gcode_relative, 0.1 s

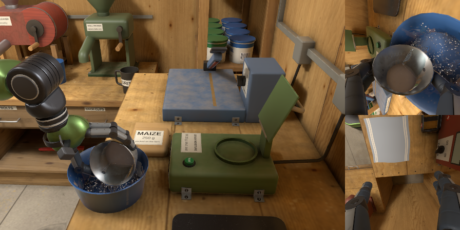R 528 -682 1086, 0 0 -100, 100 0 0, 126, tips 0 -75 146, 12 74 147, -12 74 147. L 430 224 943, 71 18 -68, -66 -13 -74, 86, tips 0 53 145, 12 -54 147, -12 -49 146. Camera 590 -293 1350, -5 87 -49, 100 5 -1

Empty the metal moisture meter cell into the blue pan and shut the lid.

T2 G91 G1 X-0.6 Y-0.5 Z0.0 A2.8 B-0.1 C-2.5 S71.6
